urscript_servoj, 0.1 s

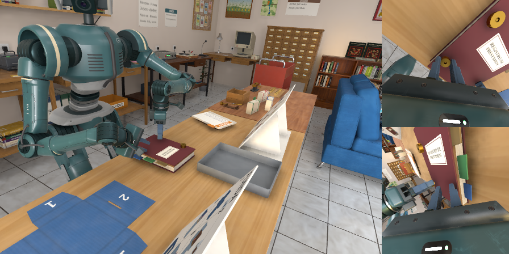R joints 6 17 -11 111 -109 89 29, 372 -63 58, 0 83 -56, -1 -56 -83, 19. L joints 58 27 -78 114 -117 99 116, 353 61 54, 0 1 -100, 55 -84 -1, 23. Torso joints 398. Base. Camera 893 -672 493, -43 81 -40, 86 50 8
servoj([0.0984, 0.2907, -0.1965, 1.9389, -1.9042, 1.5539, 0.5013]) # right
rq_move(210) # right
servoj([1.0179, 0.4715, -1.3532, 1.9952, -2.0393, 1.7254, 2.0161]) # left
rq_move(202) # left
set_torso([0.398])
set_base([0.000, 0.000, 0.0000])

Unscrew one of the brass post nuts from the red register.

servoj([0.0980, 0.2907, -0.2003, 1.9329, -1.9112, 1.5543, 0.5020]) # right
rq_move(208) # right
servoj([0.9498, 0.4561, -1.2828, 1.9954, -2.0828, 1.7793, 2.4825]) # left
rq_move(213) # left
set_base([0.000, 0.000, 0.0001])
